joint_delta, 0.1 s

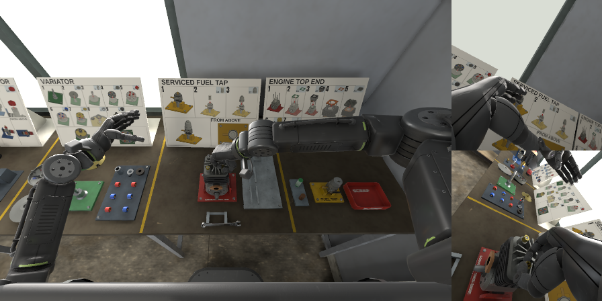R joints 82 35 -103 115 61 -42 25, 429 10 183, 0 0 -100, 42 91 0, 0, tips 19 31 90, 16 48 93, 5 37 59, -8 34 54, -17 34 48. L joints -7 34 14 116 85 -37 31, 504 256 298, 38 -90 -22, -92 -35 -17, 81, tips 13 10 103, 18 -89 104, 3 -89 105, -11 -90 102, -24 -88 86. Torso joints 814. Base. Head 0 53. Camera 127 2 677, 60 0 -80, 0 -100 0

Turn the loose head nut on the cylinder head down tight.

R501501500499501500499507t498495500i500505500m500500500r500500499l500500500 L499500501500501500499500 B500500500
